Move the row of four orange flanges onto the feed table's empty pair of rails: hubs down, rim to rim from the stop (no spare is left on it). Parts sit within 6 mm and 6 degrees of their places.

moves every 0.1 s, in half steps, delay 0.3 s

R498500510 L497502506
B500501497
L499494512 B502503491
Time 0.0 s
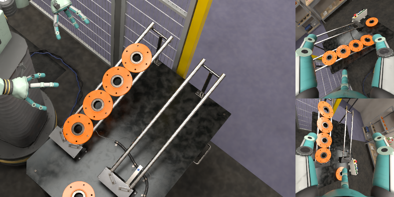C563 R426879444585548522535480409142t500418647i571541647m429541647e346874379 L448876522553558438425498434142t500582647i571459647m429459647e430880624

B504507480
B507512469
B509516459
L507502512 B511519450
B513521441
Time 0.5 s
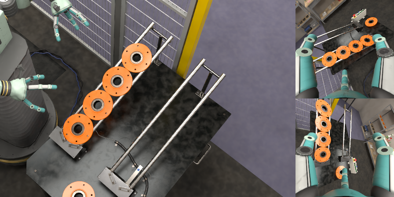C563 R424878441585548519532481407142t500418647i571541647m429541647e343873380 L449875518550557435422497438142t500582647i571459647m429459647e436880621

B515524433
B517526427
B519528422
R490498503 B518529418
R491500482 B517530413
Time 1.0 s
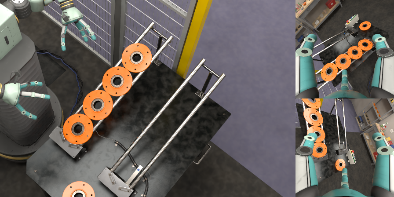C563 R419878431587549501512480403142t500418647i571541647m429541647e325873387 L460876501534557426410496456142t500582647i571459647m429459647e466880603

R493512456 L490498456 B517530410
R493516452 L488504452 B520529410
R491510471502502499500 B522529411
B522528414
B520528418
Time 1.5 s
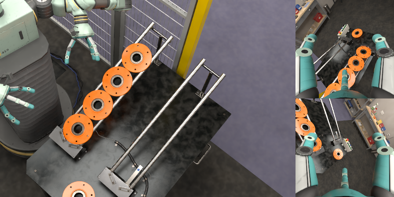C563 R404878419583549476483481403142t500418647i571541647m429541647e294879405 L464876474511557419401496484142t500582647i571459647m429459647e501877557

B519528423
L510502502 B518527429
B517525436
B515522444
B513518452
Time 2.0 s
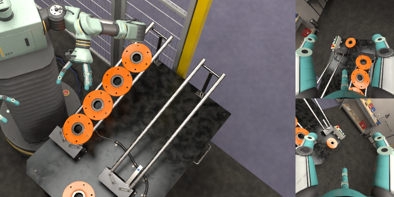C563 R386878411573549452456480412142t500418647i571541647m429541647e281878426 L458875448488557419401496512142t500582647i571459647m429459647e519880519

L491494505499500498500 B510514461
B507510471
B504507482
B502503492
hold
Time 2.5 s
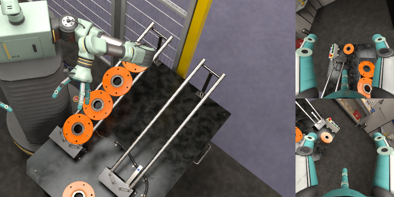C563 R378879407565549442443481420142t500418647i571541647m429541647e275878440 L454876431475557422404496528142t500582647i571459647m429459647e525879493

hold
hold
R498498501
hold
hold
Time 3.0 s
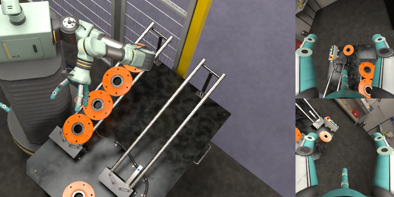C563 R377878407564549441442481421142t500418647i571541647m429541647e275878441 L454876430474557422404496529142t500582647i571459647m429459647e526880491

L500476500490502503500
L498450496478506505500
L496418493462510509500
L496398493452514512500
L496378493441516513500
L497368495435516514500
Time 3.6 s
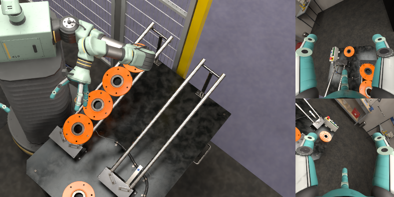C563 R377879406564549441442481421142t500418647i571541647m429541647e275878441 L453871429472551419405497531142t500582647i571459647m429459647e526880492

L500366500432516516500
L500366504428518518500
L501370511425518517500e483564473
L502374517424518518500e472572456
L506382528424516518500e464580445
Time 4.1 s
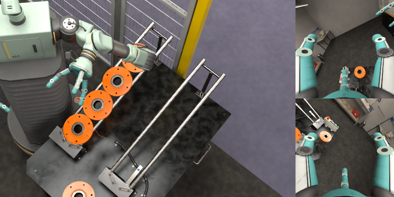C563 R377878407564549441442481421142t500418647i571541647m429541647e275878441 L453843427458507409409504542142t500582647i571459647m429459647e527887493

L509390538421516522500e454588439
L512400548420516524500e440590430
L515412558418516525500e429588427
L519426569418516525500
L520442580417516528500
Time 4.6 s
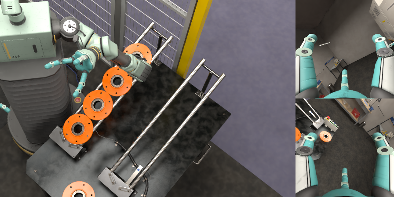C563 R377879407564549441442481421142t500418647i571541647m429541647e275878441 L454815433450452428414519547142t500582647i571459647m429459647e519903482

L524458592418516530500
L525474598418518530500
L527492606420518529500
L526506609421518526500
L526522613421518526500
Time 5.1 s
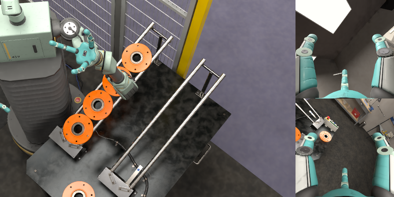C563 R376879406564549441442481421142t500418647i571541647m429541647e275878441 L459800451458412478415530542142t500582647i571459647m429459647e505918470

L525534611423518525500
L525546611425518524500e446514463
L525554607425518522500
L524562605424516520500
L527568601424516518500
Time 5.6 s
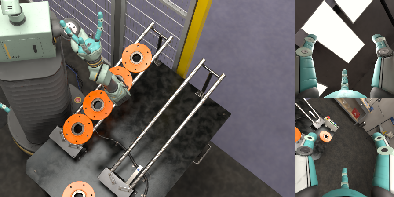C563 R377878407564549441442480421142t500418647i571541647m429541647e275878441 L465803476478410537413536534142t500582647i571459647m429459647e497923465

L527576599424514518500
L529580593424514515500
L531586588424510515500
L532588581422510514500
L533590575421508513500
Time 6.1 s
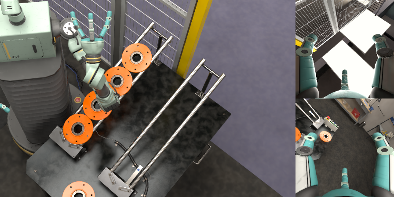C563 R376879407564549441442481421142t500418647i571541647m429541647e275878441 L472819499496443582411539523142t500582647i571459647m429459647e486921456

L535590570420506511500
L535592565419502509500
L537592562417500510500
L540592558418498507500
L543592554417496506500
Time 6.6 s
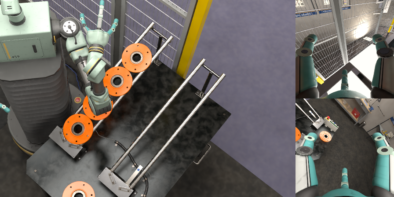C563 R376879406564549441442481421142t500418647i571541647m429541647e275878441 L480841517505498600408539505142t500582647i571459647m429459647e479909448

L544594549418492503500
L545594546417488501500
L546598539419486500500
L546600535418482498500
L543604525419478498500
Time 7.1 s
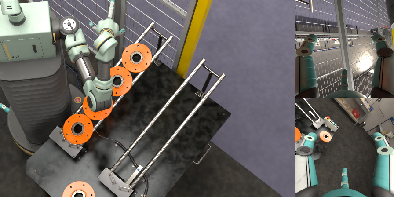C563 R376878407564549441442481421142t500418647i571541647m429541647e275878441 L488864528500558581407530479142t500582647i571459647m429459647e482887446

L541606517422474498500
L536604504427472498500
L530600493432470500500
L523590483439470501500
L518580479446472501500e538452550
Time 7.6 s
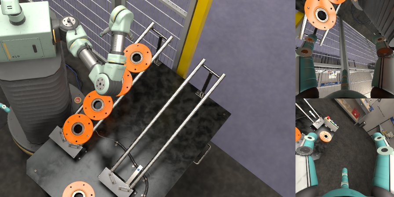C563 R376878407564549441442481421142t500418647i571541647m429541647e275878441 L498889532491594532413508451142t500582647i571459647m429459647e493863455

L514562479458476502500
L507544483469482501500
L503522489482490500500
L500508496
hold
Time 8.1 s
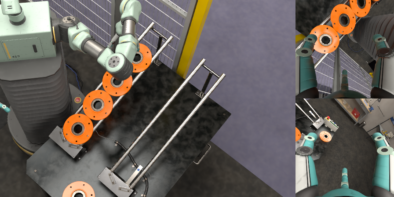C563 R377879407564549441442481421142t500418647i571541647m429541647e275878441 L503908526487598488426482435142t500582647i571459647m429459647e501852466

hold
hold
hold
hold
L498496505
